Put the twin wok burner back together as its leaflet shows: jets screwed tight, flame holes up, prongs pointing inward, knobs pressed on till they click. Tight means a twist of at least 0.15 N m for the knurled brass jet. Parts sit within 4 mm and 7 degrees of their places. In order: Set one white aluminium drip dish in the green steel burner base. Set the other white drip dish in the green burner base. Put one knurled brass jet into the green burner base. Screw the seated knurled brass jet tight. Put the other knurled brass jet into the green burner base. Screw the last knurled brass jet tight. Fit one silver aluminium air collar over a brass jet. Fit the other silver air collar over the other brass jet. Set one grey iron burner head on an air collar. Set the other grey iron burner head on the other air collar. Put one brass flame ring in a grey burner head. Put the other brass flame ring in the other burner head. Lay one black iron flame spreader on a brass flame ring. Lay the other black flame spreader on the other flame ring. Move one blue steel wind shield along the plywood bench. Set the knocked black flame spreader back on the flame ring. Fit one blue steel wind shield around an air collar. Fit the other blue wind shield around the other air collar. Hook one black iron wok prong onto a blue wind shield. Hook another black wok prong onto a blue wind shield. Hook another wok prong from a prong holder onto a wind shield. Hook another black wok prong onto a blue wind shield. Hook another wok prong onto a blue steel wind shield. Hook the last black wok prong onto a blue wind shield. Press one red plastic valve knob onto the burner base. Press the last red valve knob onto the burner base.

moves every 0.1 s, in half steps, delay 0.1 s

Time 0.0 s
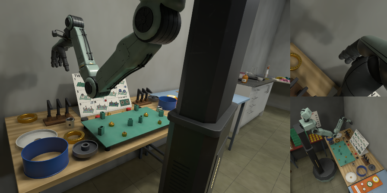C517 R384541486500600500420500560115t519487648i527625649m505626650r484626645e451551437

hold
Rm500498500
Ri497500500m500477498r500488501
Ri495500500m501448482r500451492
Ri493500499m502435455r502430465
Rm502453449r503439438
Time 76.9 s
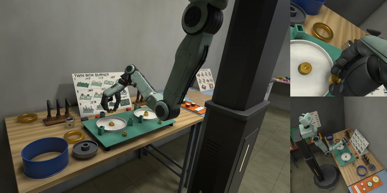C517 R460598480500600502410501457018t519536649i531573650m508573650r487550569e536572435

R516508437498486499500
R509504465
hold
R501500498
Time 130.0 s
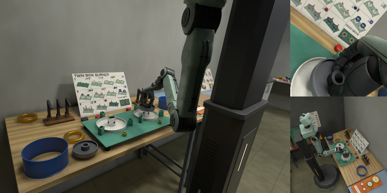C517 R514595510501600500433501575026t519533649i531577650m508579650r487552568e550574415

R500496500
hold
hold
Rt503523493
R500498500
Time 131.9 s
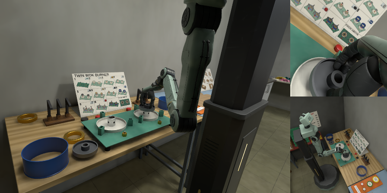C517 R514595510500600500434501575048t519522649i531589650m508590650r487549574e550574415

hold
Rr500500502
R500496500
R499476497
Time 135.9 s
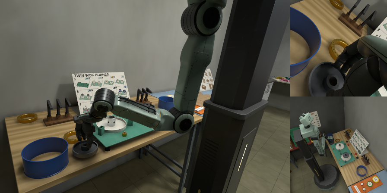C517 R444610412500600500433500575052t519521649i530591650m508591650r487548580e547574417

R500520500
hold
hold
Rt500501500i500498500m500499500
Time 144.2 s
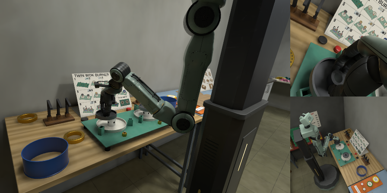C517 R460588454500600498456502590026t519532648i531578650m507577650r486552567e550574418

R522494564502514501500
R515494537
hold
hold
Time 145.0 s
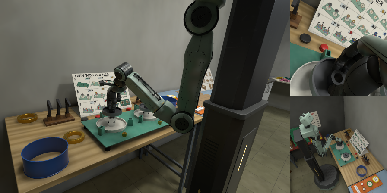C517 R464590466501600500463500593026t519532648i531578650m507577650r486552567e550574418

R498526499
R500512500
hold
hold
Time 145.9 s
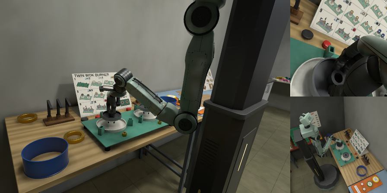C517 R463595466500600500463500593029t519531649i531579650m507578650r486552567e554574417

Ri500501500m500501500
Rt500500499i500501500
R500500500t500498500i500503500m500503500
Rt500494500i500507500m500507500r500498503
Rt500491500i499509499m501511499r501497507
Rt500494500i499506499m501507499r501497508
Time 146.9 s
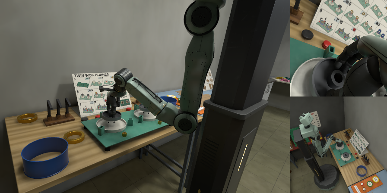C517 R463595466500600500463500593047t519523648i530589649m508589650r487548578e553574417

R500476500t501496500i500504500m500504500
R495454496t501493500i500507500m500507500
R475446483t500490500i500510500m500510500
R454452471t500489500i500511500m500511500
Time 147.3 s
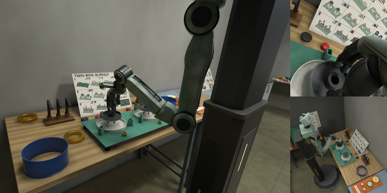C517 R463590465500600500463500593054t520520649i530593649m508593650r487548579e551574418

R436480461t500488500i500511500m500511500
R427512453t500488500i500511500m500511500
R427532453500502500500t500488500i500511500m500511500
R430542455t500489500i500511500m500511500
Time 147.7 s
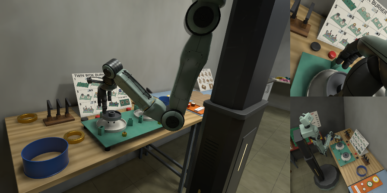C517 R450586457501600500463500593081t519506649i531607650m508606650r487548579e538574420

R430546455t500489500i500511500m500511500
R430548455t500491500i500509501m500509500
R432548455i500504501
R435546459i500501501
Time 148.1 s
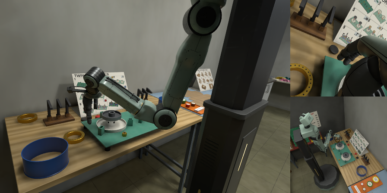C517 R434596447501600501464500593110t519491649i531621650m509620650r487548579e528572418

R443538465
R457530473
R478518486501500503500
R493506495i500502499
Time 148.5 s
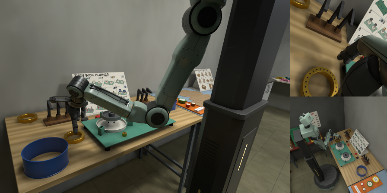C517 R422604439501600501464500593112t519490648i531620651m509622650r487548579e519570416

hold
hold
hold
R500514500
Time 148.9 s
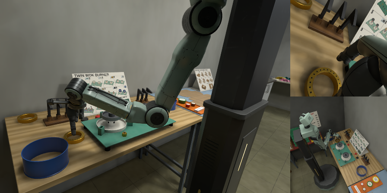C517 R421605438500600501464499593111t519490648i530617651m509622650r487548579e519570416

R500530500498500499500
R502542501
R502546501497498501500
R500542500
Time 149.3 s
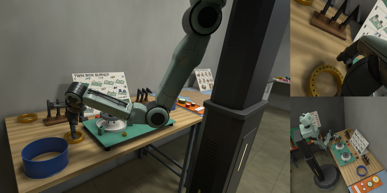C517 R421611438501600500464500593111t519490648i530617652m509622650r487548579e520570416

R500532500
R500518500
hold
hold
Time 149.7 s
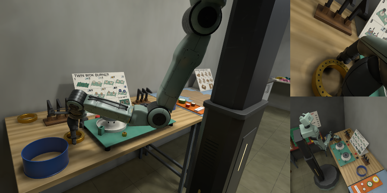C517 R421618438500600500463500593111t519490648i530617652m509622650r487548579e522570416

hold
Rt500505501i501503499m500497500
Rt500507501i501501499m500496500
Rt500506500i500502498m500496499
Rt500503500i500503498m500496500
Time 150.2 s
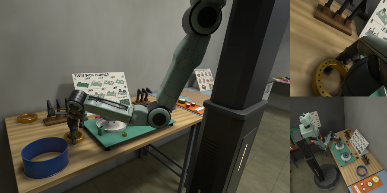C517 R421618438500600500463500593103t520495649i531615652m508619650r487548579e522570416

Rt500503500i500509498m500495500
Rt500504500m500494500
Rt500501500m500495500
Rt500498500m500495500
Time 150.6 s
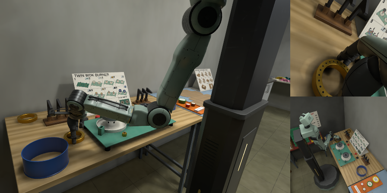C517 R421618438500600500463500593099t520498649i530620651m508613650r487548579e522570416

Rt500504501i500501500m500498500
Rt500513501i500496501m500495500r500501498
Rt501521501i500492502m500491500r500500496
Rt501522501i500492502m500489500
Rt500518500i500494501m500487499r500500497
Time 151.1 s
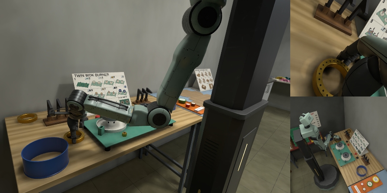C517 R421618438500600500463500593094t520502649i530616652m508613650r487548577e522570416

Rt500518500m500485499r500500497
R502486501t499518500r500500497
R504458502m500486499r500501497
R510430507r500501497
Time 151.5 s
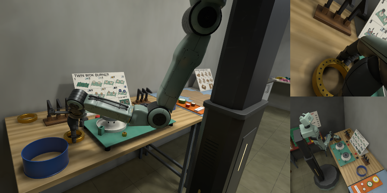C517 R421616438500600500463500593093t520502649i531615652m508613650r487548573e522571416

R522410514
R537408525r500501497
R550416535
R562430542
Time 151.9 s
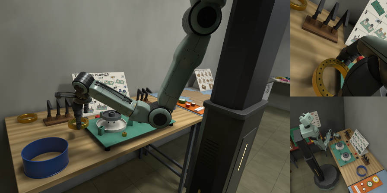C517 R427598442499600500463500593093t520502649i531615652m508613650r487550569e523571417

R573442547r500501498
R578452551
R582460553
R584468554
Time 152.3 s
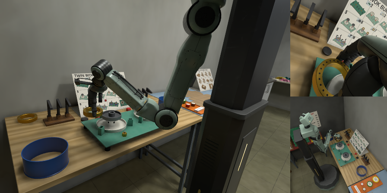C517 R444585453499600499463500593093t520502649i531615652m508613650r487551567e531573419

R585474556
R574492550
R556518537
R533526521
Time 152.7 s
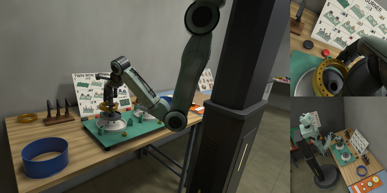C517 R461582464499600499463501593093t520502649i531615652m508613650r487551567e543574420

R512514507
R502502501
hold
hold
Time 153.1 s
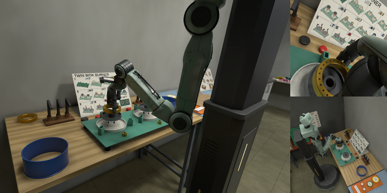C517 R463586466500600499463501593093t520502649i531615652m508613650r487551567e548574418

R501514498
R502528496
R502534496
R501530498
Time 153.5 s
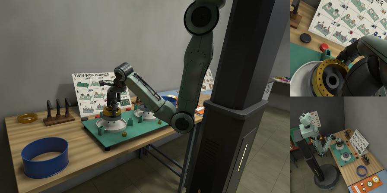C517 R464590465500600500463501593093t520502649i531615652m508613650r487551567e550574418

R502516501
hold
hold
hold
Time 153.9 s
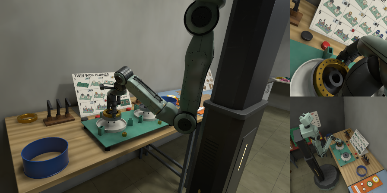C517 R464593465500600500463500593093t520502649i531615652m508613650r487551567e553574417

R500502500t499509501i500498501m500493500
Rt499500500i500499500m500499500
Rt500499500i500501500m500501500
hold
Rt501500500m500501500
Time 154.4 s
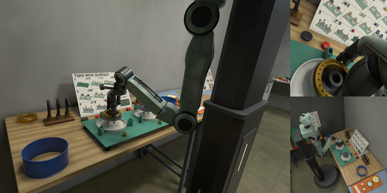C517 R464593465500600500463500593095t519500649i531615652m508614650r487551567e553574417

Ri500501499m500502500
Rt500495500i500502499m500506500r500500501
Rt500489499i500506498m500509500r500498506
Ri500510497m500506500
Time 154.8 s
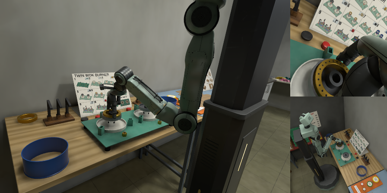C517 R464593465500600500463500593099t520498649i531616652m508617650r487551567e553574417

Rt500495499i500513496r500499506
Ri500511496r500499507
Ri500504498
R498486499r500499504
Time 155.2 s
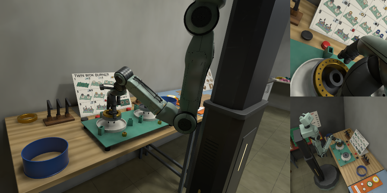C517 R464593465500600500463500593115t520490648i531626649m508623650r487549575e553574417

R494464498i500501500r500500502
R477452488500498500500
R448452473500494500500
R428468460501490498500i500501500
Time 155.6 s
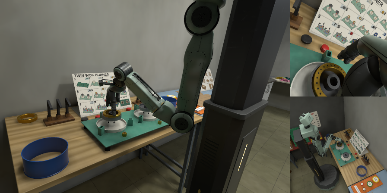C517 R462587464500600500462500593115t520490648i531624650m508623650r487548579e548574418

R417490455501490498500i500499500
R413508454500490500500i500497501
R415518455497488501500
R417522455497488501500
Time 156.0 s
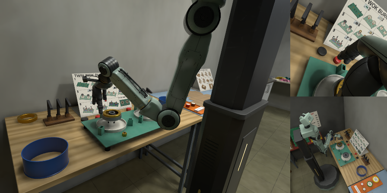C517 R444584454501600501456500590113t520490648i530621651m508623650r487548580e533573420

R419526456499490502500
R417530455499490502500
R419532456499490502500
R419532456501490503500
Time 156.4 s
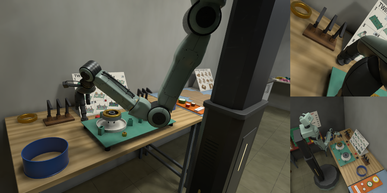C517 R426589444501600500449501586113t520490648i531622650m508623650r487548580e521570419

R417532455501488503500
R419530456499488502500
R419530456498490504500
R417532455498490504500
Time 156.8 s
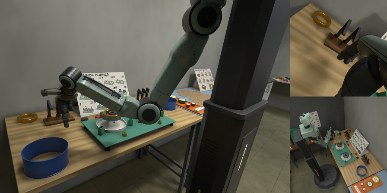C517 R407596434502600501442500581113t520490648i531622650m508623650r487548580e509566416

R419532456499490502500
R427528462499490502500
R438524467498492504500
R459516478498494504500
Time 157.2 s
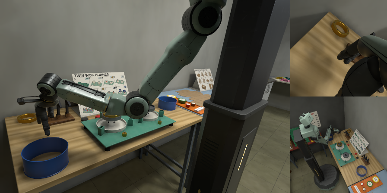C517 R390603425502600501436501577113t520490648i531622650m508623650r487548580e496559413

R482508490
hold
hold
R501500503
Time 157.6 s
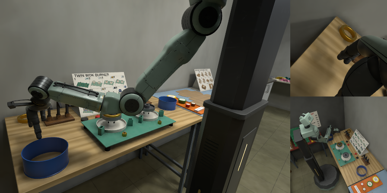C517 R384605422501600500434500575113t520490648i531622650m508623650r487548580e492557411

hold
R501500503
R501500503
hold
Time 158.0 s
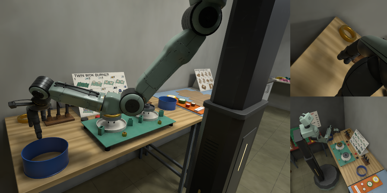C517 R384605422500600500434500575113t520490648i531622650m508623650r487548580e493557412

hold
B503500500
B512500500
B525500500
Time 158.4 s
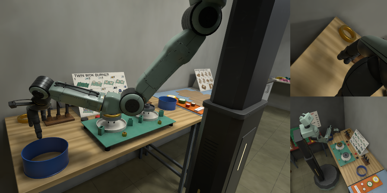C517 R384605423500600500434500575113t520490648i531622650m508623650r487548580e492557412

B536500500
B545500500
B551500500
B553500500
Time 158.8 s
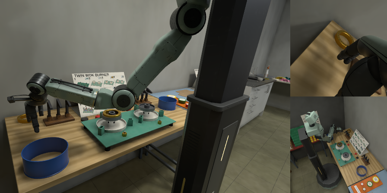C517 R372605436500600500434500575113t520490648i531622650m508623650r487548580e483557423

B551500500
B546500500
B539500500
B529500500
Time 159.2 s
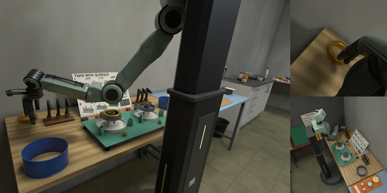C517 R358605452500600500434500575113t520490648i531622650m508623650r487548580e468557440

B516500500
hold
hold
hold
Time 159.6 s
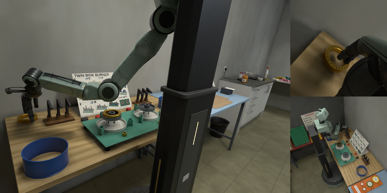C517 R354605457500600500434500575113t520490648i531622650m508623650r487548580e462557446

hold
hold
R480500522
R462500542
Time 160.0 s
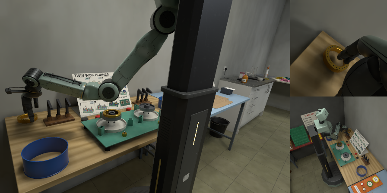C517 R353606457500600500434500575113t520490648i531622650m508623650r487548580e463557446

R445500561
R436502573
R440500568
R453498554
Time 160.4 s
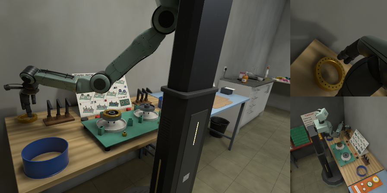C517 R341606471501600500434501575113t520490648i531622650m508623650r487548580e452549451

R474496530
hold
hold
R500500500499500502500
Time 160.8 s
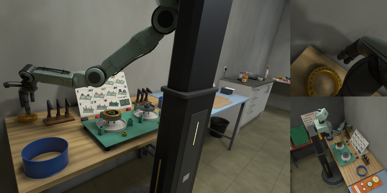C517 R336605476501600500434500575113t520490648i531622650m508623650r487548580e445542454

hold
hold
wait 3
R499500497
hold
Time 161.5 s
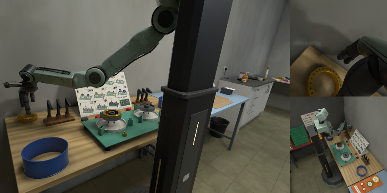C517 R336605476500600500434500575113t520490648i531622650m508623650r487548580e446543454

hold
hold
R502514501
R501528503
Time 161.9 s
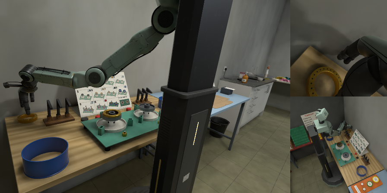C517 R336605476500600500434500575113t520490648i531622650m508623650r487548580e446543454

R501540503
R500546500
R500542500
R500530500
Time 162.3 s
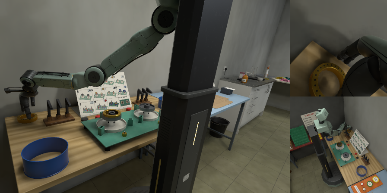C517 R336614476500600500434501575113t520490648i531622650m508623650r487548580e444541454

R500516500502500501500
hold
R500498500
hold
